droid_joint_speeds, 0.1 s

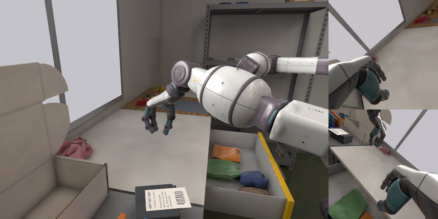R joints 115 48 -84 118 56 -70 57, 715 -87 942, 1 0 -100, 95 30 1, 36, tips 21 29 153, 30 86 155, 6 86 154. L joints 107 37 -67 78 63 -67 21, 944 180 951, 1 0 -100, -95 30 -1, 30, tips 22 -33 153, 30 -83 155, 6 -84 154. Torso joints 375. Base. Camera 761 897 1273, 22 -93 -31, -97 -23 1

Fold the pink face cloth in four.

[0.01, 0.02, 0.01, 0.05, -0.01, -0.02, 0.03, 0.69, 0.000, 0.000, 0.000, 0.000, 0.000, 0.000, 0.000, 0.000, 0.000, 0.00, 0.04, 0.01, 0.08, -0.01, -0.02, 0.04, 0.75, 0.000, 0.000, 0.000, 0.000, 0.000, 0.000, 0.000, 0.000, 0.000, 0.000, 0.214, 0.000, 0.00]
